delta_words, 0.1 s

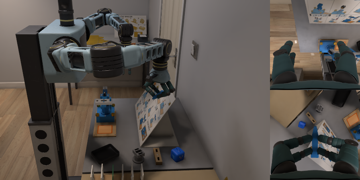R 108 479 935, 1 100 0, -82 1 58, 9, tips 19 -12 108, 19 13 108, -19 12 109, -19 -13 109. L -43 501 1342, 0 100 0, 7 0 -100, 112, tips 19 66 131, 19 -66 131, -19 -65 131, -19 66 131. Base. Camera 1572, 1 43 90, 100 -2 0

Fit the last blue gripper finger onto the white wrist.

R right 2 down 1 close 9t500503498i500495497m500495497r500505497 L right 2 down 1t500500500i500500500m500500500r500500500 B463500501
